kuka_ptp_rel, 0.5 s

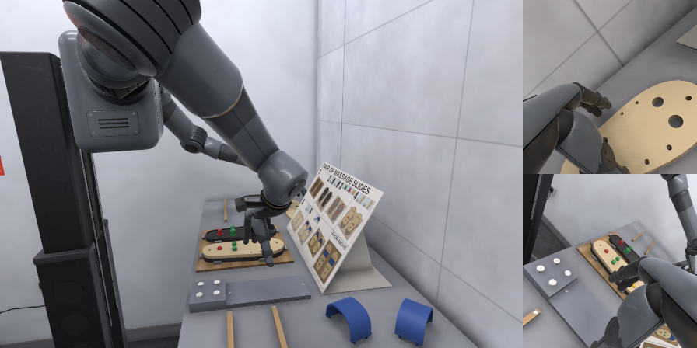R joints 35 92 -72 133 105 -36 -67, 327 -218 156, 0 0 -100, -11 99 0, 96, tips 17 -13 122, 29 107 123, 6 107 125, -13 40 67. L joints 27 36 -32 57 47 -33 1, 656 367 36, 1 0 -100, -99 16 -1, 96, tips 17 12 122, 29 -106 124, 6 -107 125, -13 -40 67. Torso joints 816. Base. Camera 174 -812 479, 26 94 -23, 96 -27 -3

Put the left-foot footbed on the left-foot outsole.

L: PTP_REL {A1 1.15, A2 -1.39, A3 -0.63, A4 -3.61, A5 1.34, A6 1.72, A7 -1.97}
